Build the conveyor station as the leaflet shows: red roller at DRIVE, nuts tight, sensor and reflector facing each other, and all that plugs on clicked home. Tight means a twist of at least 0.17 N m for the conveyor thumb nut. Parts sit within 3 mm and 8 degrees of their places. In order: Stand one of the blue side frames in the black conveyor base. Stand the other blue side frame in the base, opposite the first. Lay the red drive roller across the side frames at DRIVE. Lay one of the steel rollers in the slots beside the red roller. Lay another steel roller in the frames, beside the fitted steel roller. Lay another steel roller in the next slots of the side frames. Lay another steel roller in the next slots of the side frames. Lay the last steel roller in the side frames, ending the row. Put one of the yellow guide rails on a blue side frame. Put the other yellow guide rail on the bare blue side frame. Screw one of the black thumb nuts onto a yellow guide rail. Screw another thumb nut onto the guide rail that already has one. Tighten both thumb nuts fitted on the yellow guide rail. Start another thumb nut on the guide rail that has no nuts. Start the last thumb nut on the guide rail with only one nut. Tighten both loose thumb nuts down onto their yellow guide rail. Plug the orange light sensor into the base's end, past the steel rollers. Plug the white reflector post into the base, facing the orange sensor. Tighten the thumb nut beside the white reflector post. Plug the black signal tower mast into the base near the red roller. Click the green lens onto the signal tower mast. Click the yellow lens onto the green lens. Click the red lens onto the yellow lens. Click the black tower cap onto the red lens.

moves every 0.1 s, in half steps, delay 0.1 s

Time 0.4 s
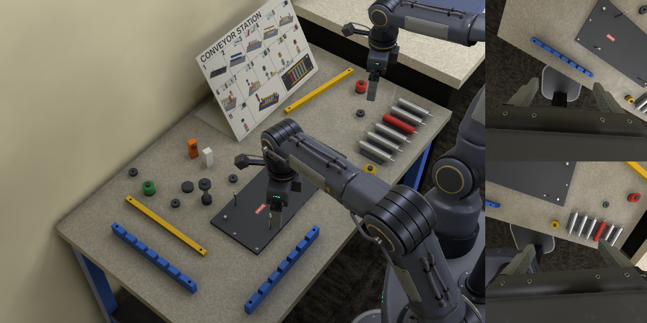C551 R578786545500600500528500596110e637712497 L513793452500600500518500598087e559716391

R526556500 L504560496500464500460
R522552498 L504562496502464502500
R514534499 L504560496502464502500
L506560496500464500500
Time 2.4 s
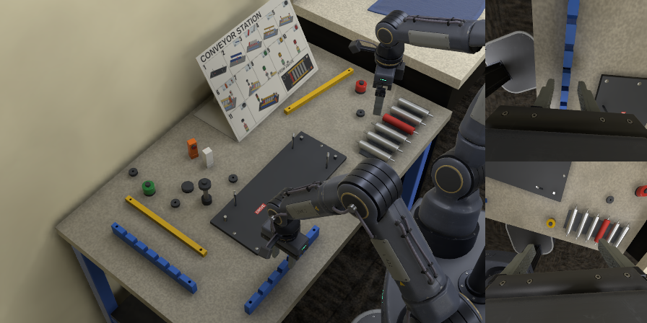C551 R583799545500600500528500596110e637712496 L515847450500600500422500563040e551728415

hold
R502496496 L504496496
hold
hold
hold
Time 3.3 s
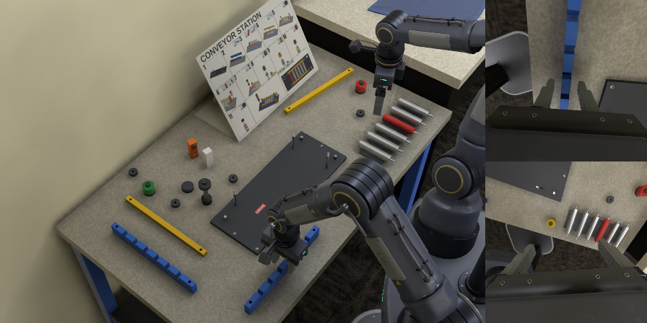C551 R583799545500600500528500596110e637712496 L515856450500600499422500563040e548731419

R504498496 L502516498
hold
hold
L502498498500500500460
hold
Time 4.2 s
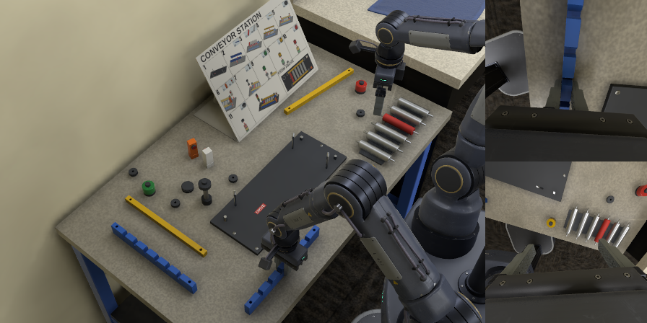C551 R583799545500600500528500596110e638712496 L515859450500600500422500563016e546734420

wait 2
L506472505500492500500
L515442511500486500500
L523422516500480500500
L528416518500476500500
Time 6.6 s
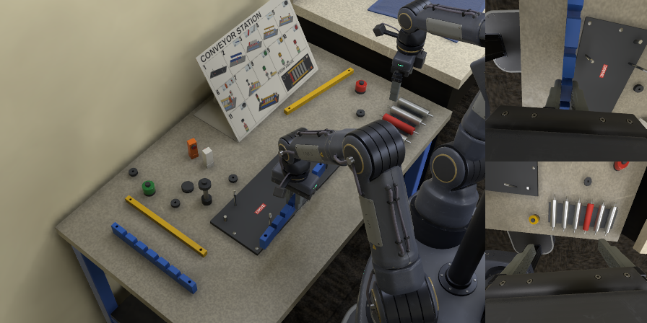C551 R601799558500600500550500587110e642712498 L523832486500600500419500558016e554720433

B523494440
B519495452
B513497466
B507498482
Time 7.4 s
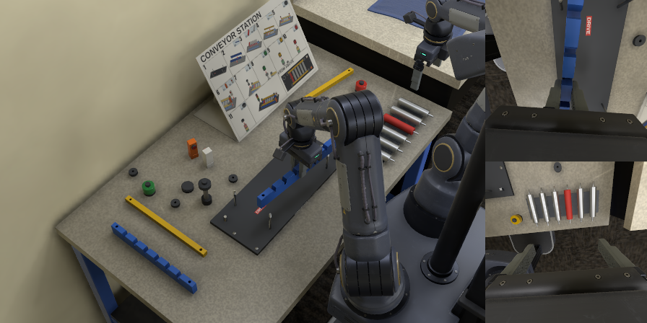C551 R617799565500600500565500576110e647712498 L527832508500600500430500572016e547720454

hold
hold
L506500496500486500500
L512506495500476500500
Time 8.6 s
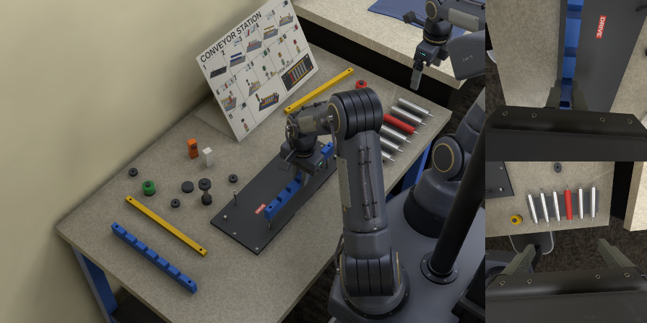C551 R616799565500600500564500576110e647712499 L529841508500600500422500563016e549724459

hold
hold
L500522498
L500548498
L500562496
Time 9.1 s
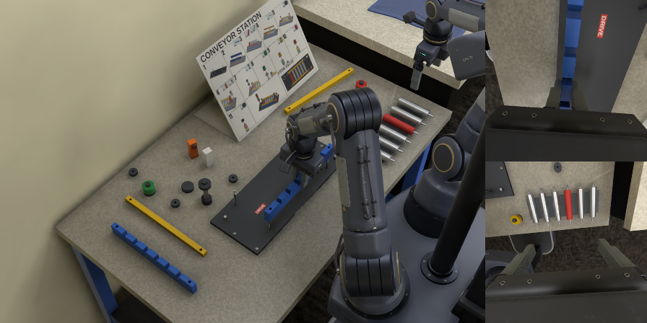C551 R616799565500600500564500576110e647712499 L529844508500600500422500563016e548725461

L500558496
L502544498
L502526498
L500512498
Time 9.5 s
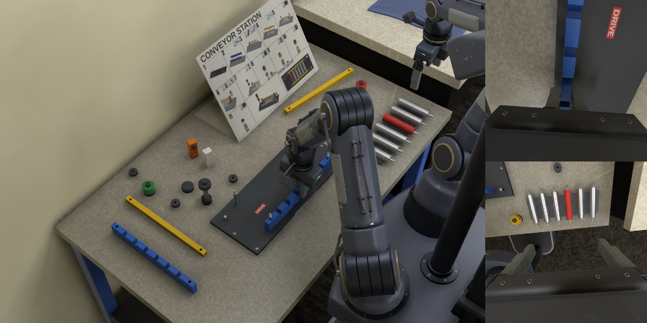C551 R616799565500600500564500576110e647712499 L529856508500600500422500563016e546731468

L500502496
hold
hold
L500500498500500500518
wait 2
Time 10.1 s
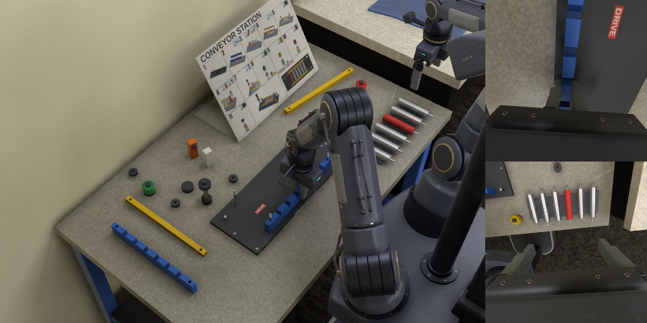C551 R616799565500600500564500576110e647712499 L529856508500600500422500563016e546732469

hold
L500500496
hold
hold
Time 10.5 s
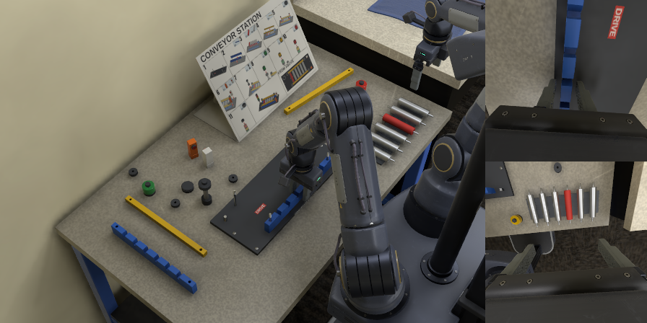C551 R616799565500600500564500576110e647712499 L529857508500600500422500563034e546732469

hold
L500462498
L498428496500502500500
L477422486500512500500
L454444474500522500506
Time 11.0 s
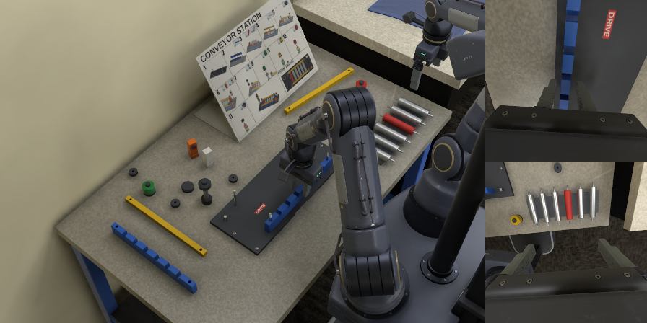C551 R616799566500600500564500576110e647712499 L528849508500600500423500563034e547728464

L431468466500530500500
L420488459500536500500
L418500457500538500500
L418502457500538500500
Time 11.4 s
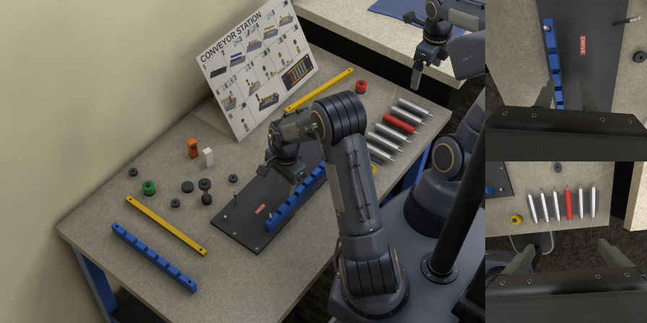C551 R616799565500600500564500576110e647712499 L516842502500600500437500578040e538724456

L416502457500538500500
L416502457500538500500
L416502457500538500500
L420502459500536500500
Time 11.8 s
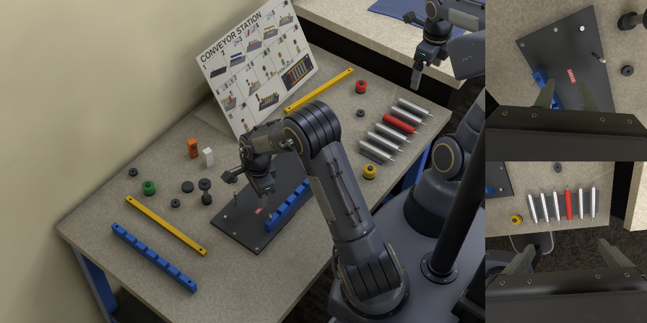C551 R616799565500600500564500576110e647712499 L498842493500600500462500592040e525725449

L420502457500536500500
L416504457500538500500
L418504457500538500500
L416504457500538502500
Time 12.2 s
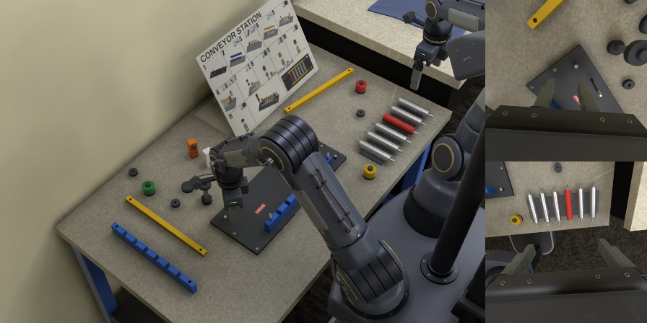C551 R616799565500600500564500576110e647712499 L480843484501600500488500599040e514728442

L420502459500536502500
L418502457500536500500
L418504457500538500500
L418504457500538500500
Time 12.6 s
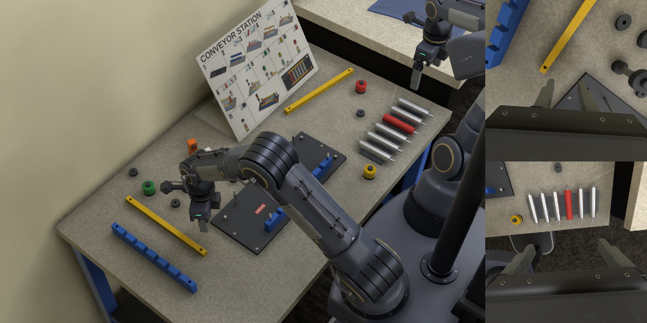C551 R616799565500600500564500576110e647712499 L463844476500600500515500599040e505732436

L418502459500538500500
L420502459502536500500
L420502459502536502500
L420504459500536502500
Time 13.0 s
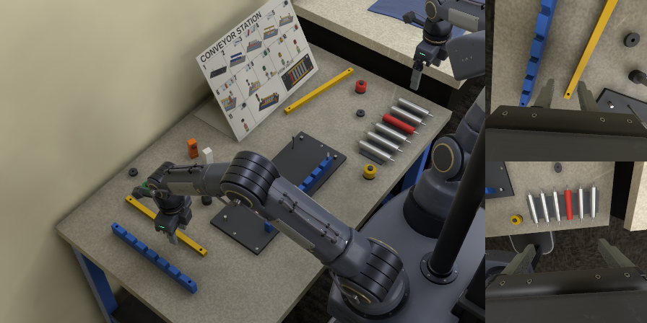C551 R616799565500600500564500576110e647712499 L445845467501600500542500591040e496739430

L431508466500532502500
L447512472500524500500
L473508484500514500500
hold
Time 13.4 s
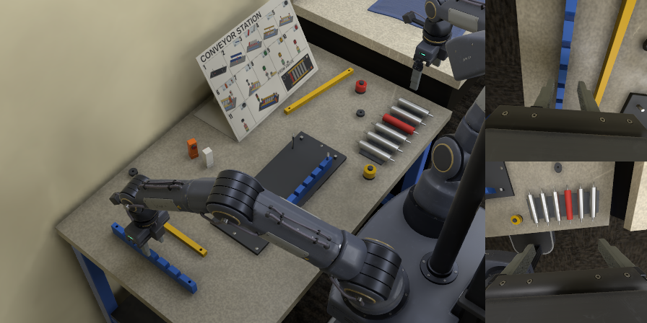C551 R616799565500600500564500576110e647712499 L430847460501600500561500579040e489748426

hold
L502498500
L502504500
L502534500
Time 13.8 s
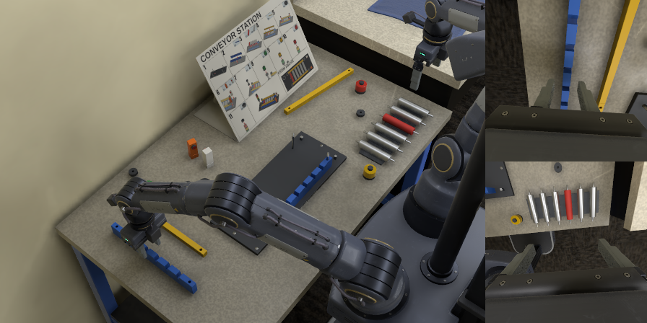C551 R616799565500600500564500576110e647712499 L429847459501600500563500578040e488749426

L504564502
L502562500
L502538500500500502500
L502514498
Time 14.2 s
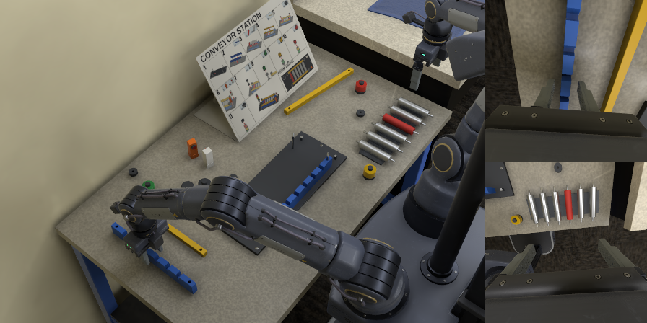C551 R616799565500600500564500576110e647712499 L429857460501600500563500578040e485754428

hold
hold
L500498500500500500460
hold
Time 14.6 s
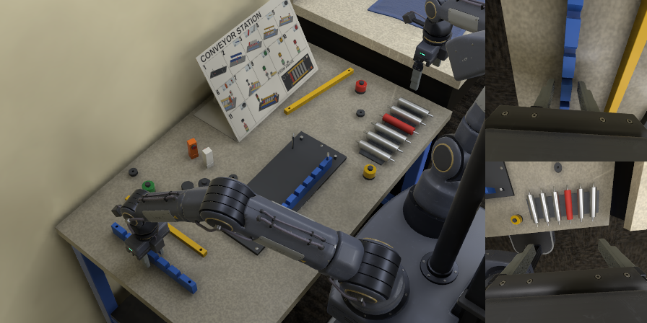C551 R616799565500600500564500576110e647712499 L429859459500600500563500578040e485755428

hold
hold
L502498498
hold
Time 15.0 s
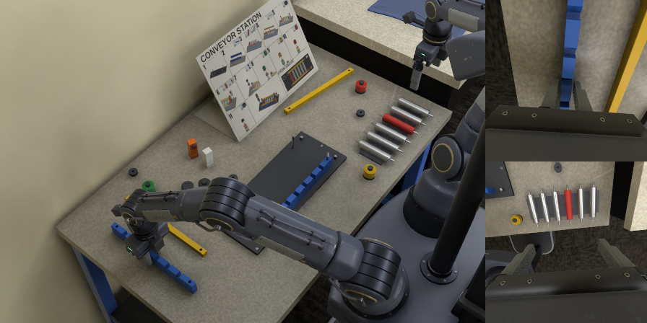C551 R616799565500600500564500576110e647712499 L429859460500600500563500578017e485755428

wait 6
L502498500
hold
hold
L502460500
L502420500
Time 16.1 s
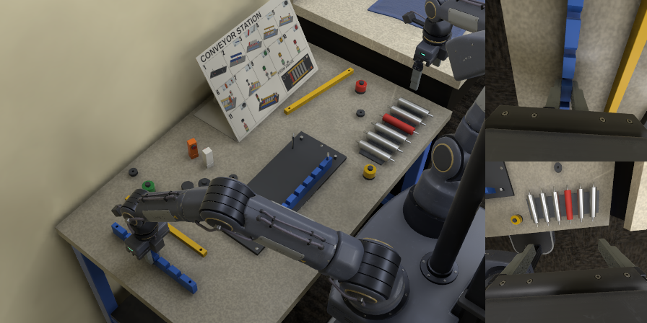C551 R616799565500600500564500576110e647712499 L430859459500600500563500578016e485755428

L500392500
L504388502
L511392507500508500500
L521406516500518500500
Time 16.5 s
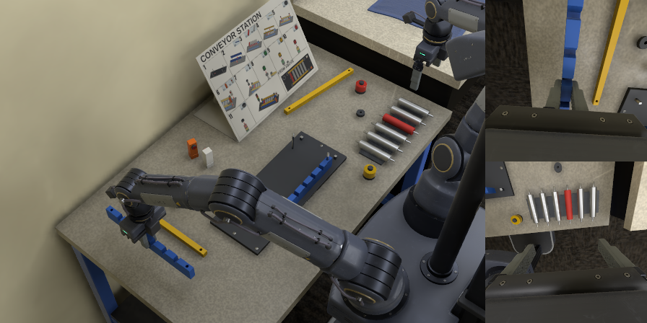C551 R616799565500600500564500576110e647712498 L430837460500600500563500577016e490745425

L539436535500530500500
L556464549500536500500
L567486559500538500500
L569496560500538500500e515486509
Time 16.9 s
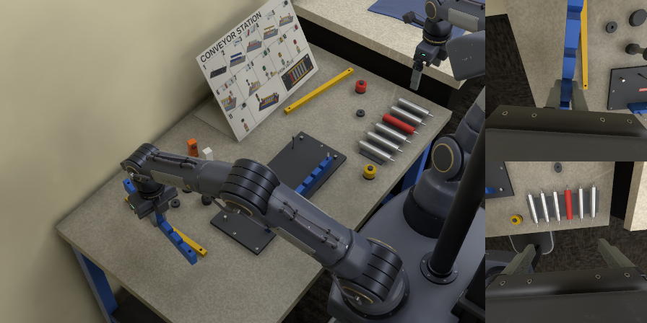C551 R616799565500600500564500576110e647712499 L439826468499600500579500561016e497737425

L567504557500538498500
L565504557500538498500
L569504560500538500500
L569504560500538500500
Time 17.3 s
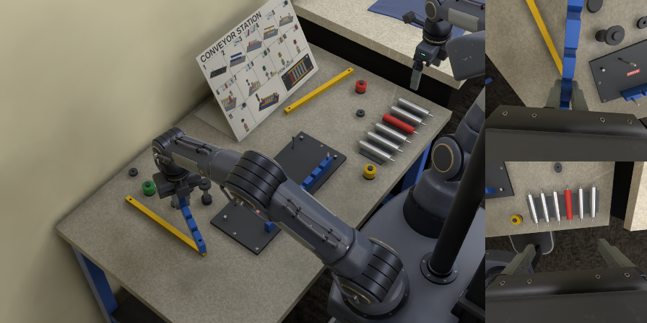C551 R616799565500600500564500576110e647712499 L453826481500600500593500537016e500734427

L567504559500538500500
L565504559502538500500
L567504559502538500500
L567504557500538500500
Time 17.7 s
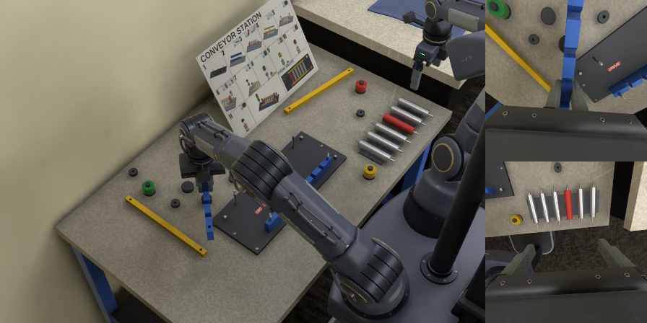C551 R616799565500600500564500576110e647712499 L467828494500600500600500509016e502733433

L569504558500538500500
L569504560500538500500
L567504559500540500500
L567504559502538500500
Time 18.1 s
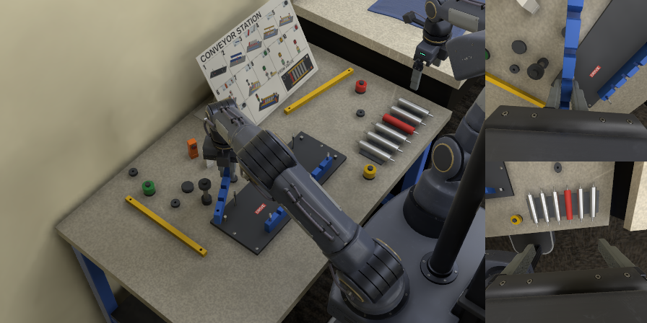C551 R616799565500600500564500576110e647712499 L481829507500600500598500481016e505734440

L567504559502538500500
L567504559500538500500
L567504559500538500500
L565508557502538500500
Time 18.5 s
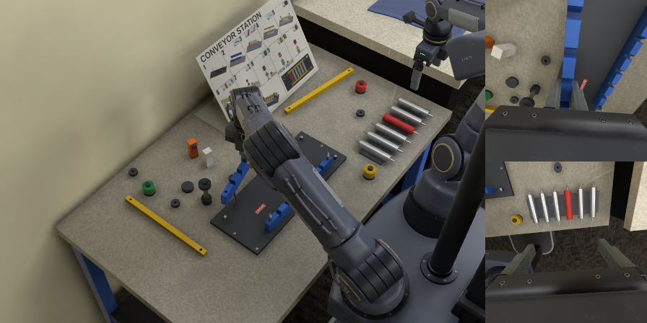C551 R616799565500600500564500576110e647712499 L496831520500600500589500454016e507737449

L550518542502528500500
L534528527500520500500
L515520513500510500500
hold
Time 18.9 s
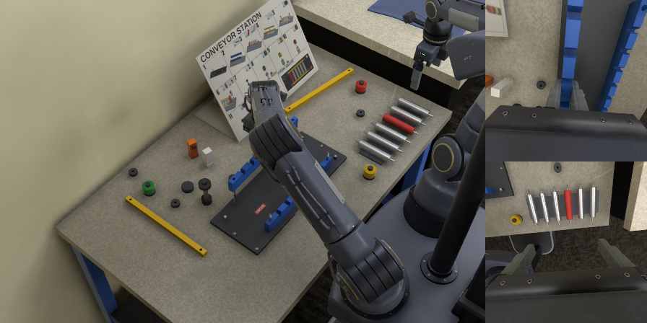C551 R616799565500600500564500576110e647712499 L505835528500600500578500438016e510741457

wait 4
L500498496
hold
L500498496
hold
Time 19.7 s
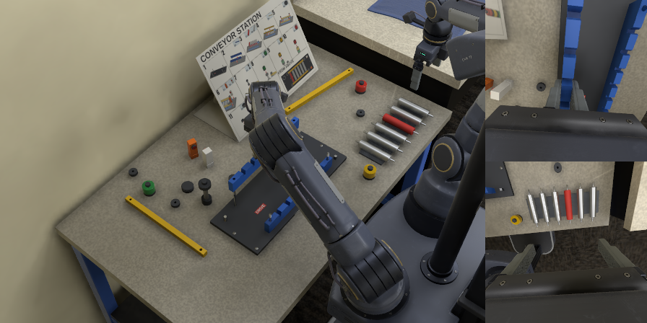C551 R616799565500600500564500576110e647712499 L505835528500600500578500437016e510742458

hold
L500508498
L500516496
L500518496
L500514498
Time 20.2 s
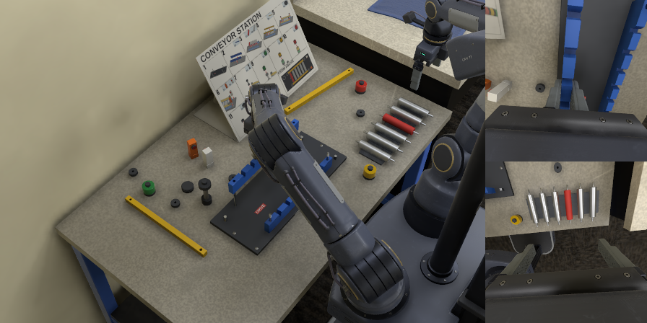C551 R616799565500600500564500576110e647712499 L505838528500600500578500437016e510743458

L500512498
L500512498
hold
hold
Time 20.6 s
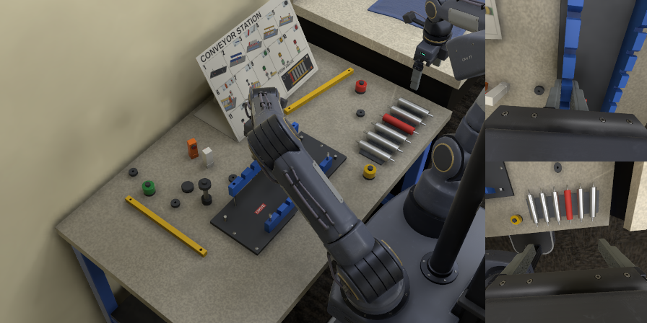C551 R616799565500600500564500576110e647712499 L505841528500600500578500437016e509744459

L500498498
hold
L500502498
L502522498
L500546498
L500560498
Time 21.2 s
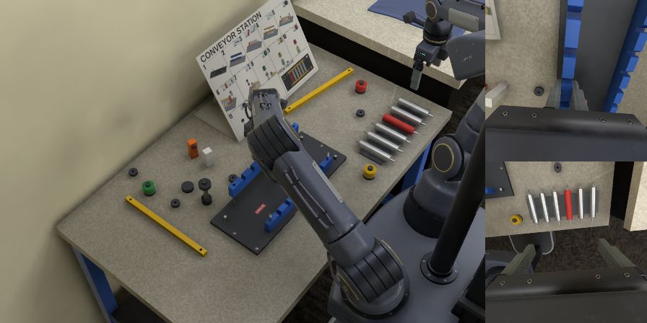C551 R616799565500600500564500576110e647712499 L505843528500600500578500437016e509745460

L500560498
L500544498
L500526498
L500510498
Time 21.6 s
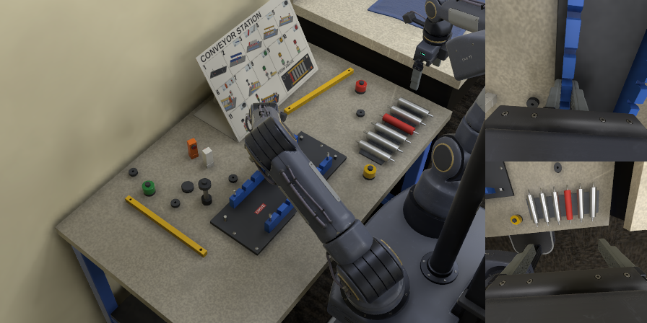C551 R616799565500600500564500576110e647712499 L505855528500600500578500437016e508751464

hold
hold
L500502498500500500518
hold
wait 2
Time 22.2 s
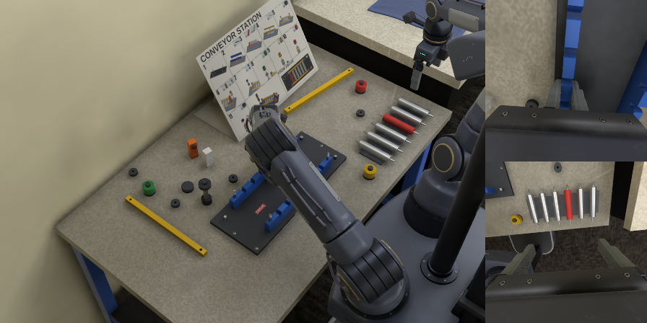C551 R616799565500600500564500576110e647712499 L505856528500600500578500437016e508752465

hold
hold
hold
hold
R494526504500500500460 L502462498
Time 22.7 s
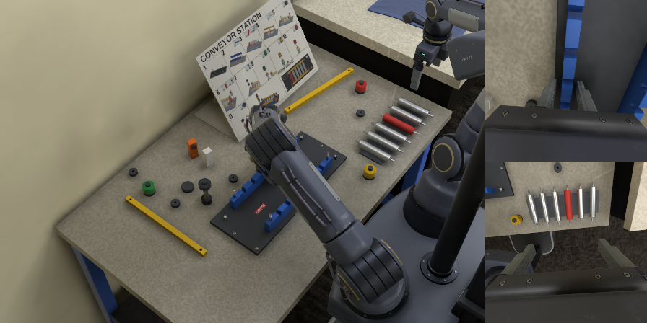C551 R616799565500600500564500576110e647712499 L505857528500600500578500437034e508752465

R489556513500500500460 L499426494
R487584517500500500460 L488412475502492500500
R486596519 L476424448500482500500
R484604519502498500500 L463438423500476500500
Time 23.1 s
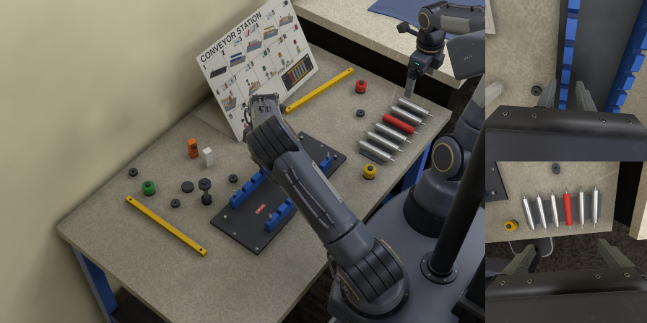C551 R614812569500600499564500576108e644712506 L503843525500600500580501440034e509745460

R482606522502498500460 L456452409500472498500
R484602521502500500460 L454464406500472498500
R484600519502500502466 L452466404500472500500
R487584515 L454468404500472500500
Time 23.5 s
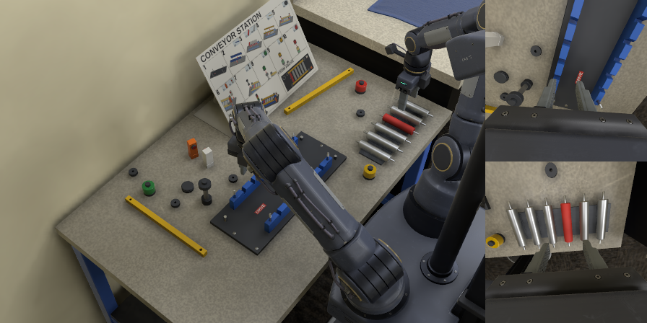C551 R610835574501600499564500577050e636717524 L494833506500600501590500457034e507734443

R493564511 L454468406498472500500
R497536506 L452466402498470500500
L454468404500472500500
L454468404500472500500
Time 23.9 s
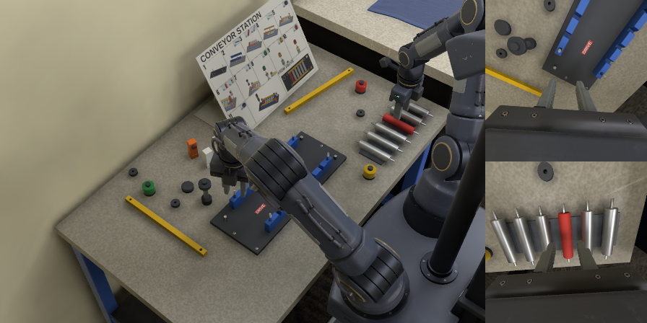C551 R609846576500600500564500577038e631723536 L484827487500600500597501478034e509726427

L454468404500472498500
L452466404498470498500
L454466404498472500500
L452466404500472502500
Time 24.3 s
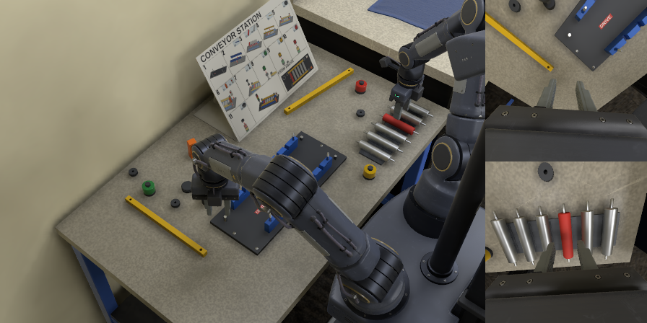C551 R609846576500600500564500577038e631723536 L474820467500600500600500499034e513722413

L454468404500472500500
L454468406500472500500
L457470413500474500500
L466480429500478500500
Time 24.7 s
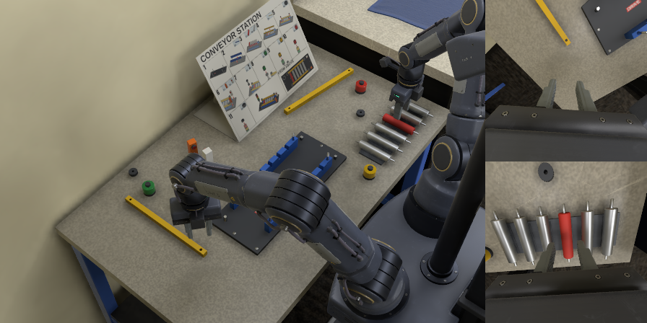C551 R609846576500600500564500577038e631723536 L464813447500600501598500519034e518719403

L476490448498484500500
L488498471498492500500
hold
hold
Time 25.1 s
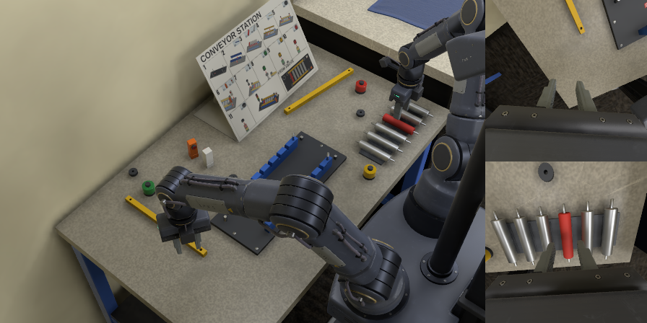C551 R609846576500600500564500577038e631723536 L459811437500600500596500528034e519719400

hold
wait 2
R502500500 L502498500
hold
hold
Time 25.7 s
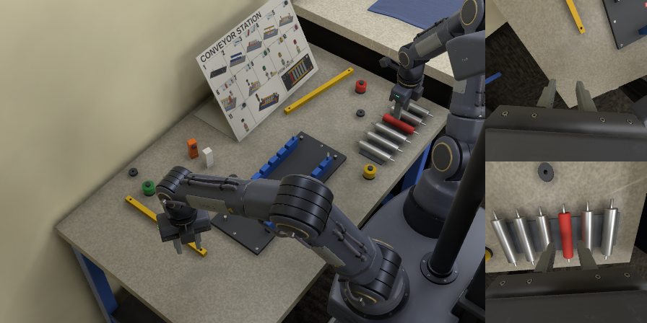C551 R609846576500600500564500577038e631723536 L459811438500600500596500528034e519719400

R502498500
hold
R502506498
R502540498500498500500
R504574498
R502568498
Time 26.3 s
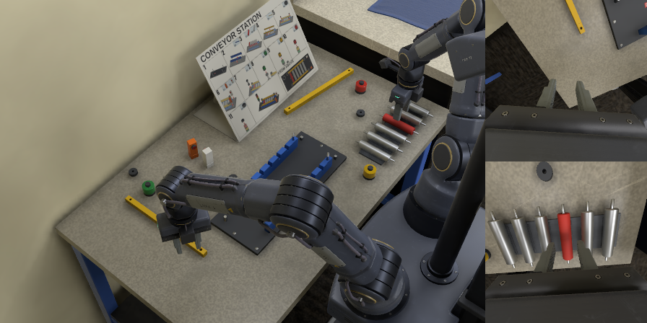C551 R609849576500600500563500577038e630725539 L459811437500600500596500528034e519718400

R502540498
R502516498
L502500498
hold
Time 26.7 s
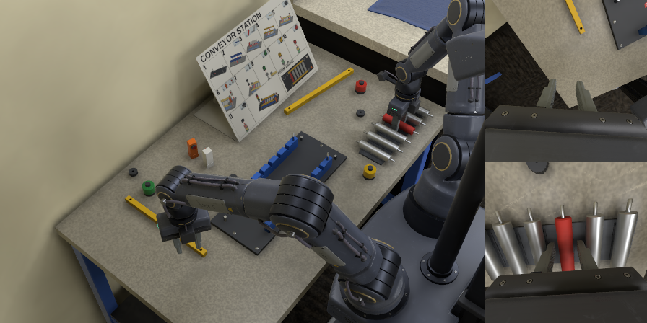C551 R609860576500600500563500578038e627731546 L459811438500600500596500528034e519718400

R502498500500500500463
hold
hold
hold
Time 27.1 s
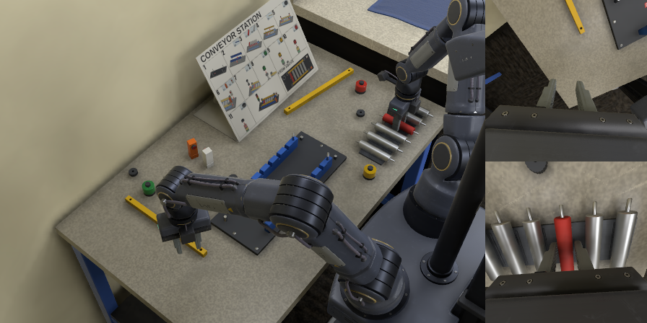C551 R609860576500600500563500578025e627731546 L459811438500600500596500528034e519719400

R500500498
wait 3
R500462498
R500422498
R500394498
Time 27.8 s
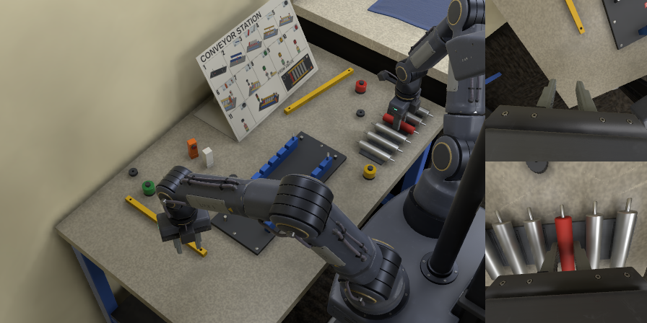C551 R609858576500600500563500578024e628729544 L459812438500600500596500528034e519719400

R495394492
R468412477
R438442455
R419472439
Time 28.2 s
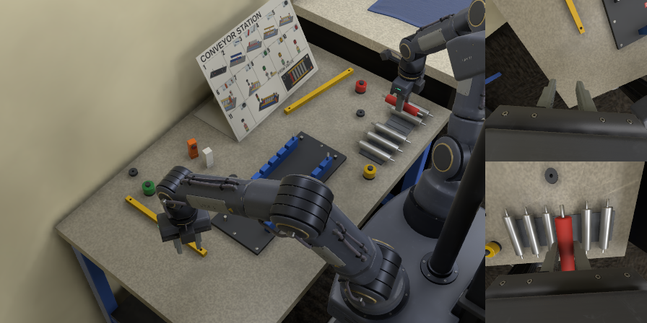C551 R607837574500600500563500578024e633719529 L459811438500600500596500528034e519719400

R412492433
R410502433
R408506431
R410506431
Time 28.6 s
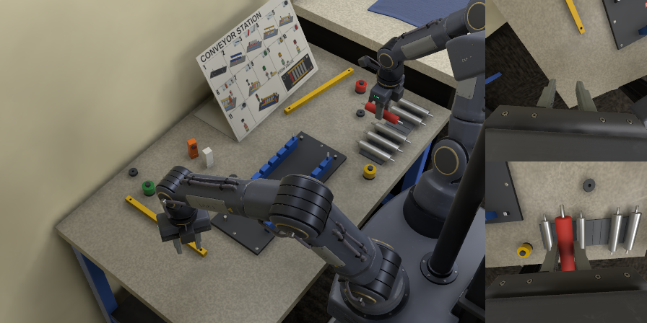C551 R588833561500600500563499578024e630718527 L459811438500600500596500528034e519719401

R412506433
R410506431
R410506433
R408506433
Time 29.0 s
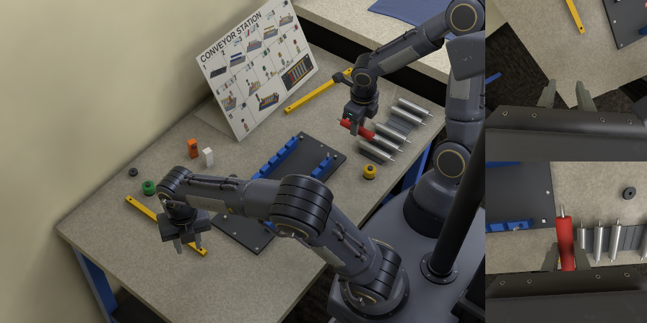C551 R569835547500600500563499578024e619719529 L459811438500600500596500528034e519718400

R412506435e430516508
R412506433
R412506433
R408506431
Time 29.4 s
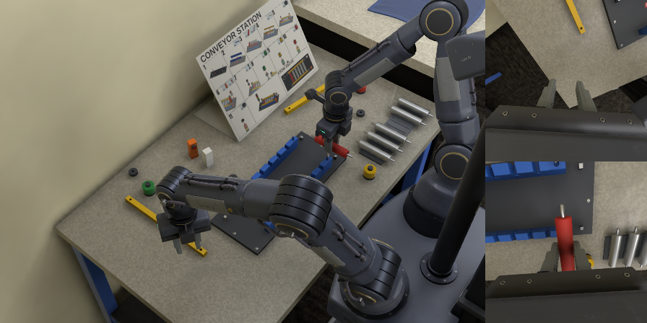C551 R550837533500600500563499578024e604721530 L459811438500600500596500528034e519718400

R412504435
R410504433
R412506433
R412506433
